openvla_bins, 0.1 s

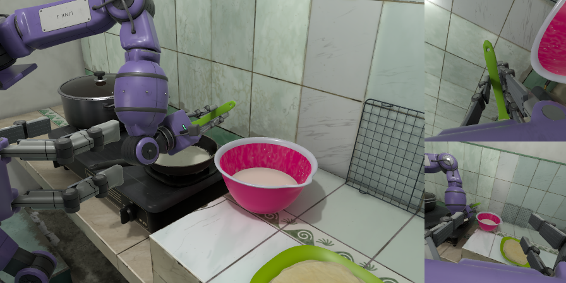R -160 -6 454, 60 -29 75, 80 25 -54, 128. L 3 -73 1010, 68 -38 63, 47 88 2, 20. Camera 1313, 0 -90 -45

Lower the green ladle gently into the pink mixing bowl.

128 128 128 128 128 128 255 132 123 128 118 125 134 0
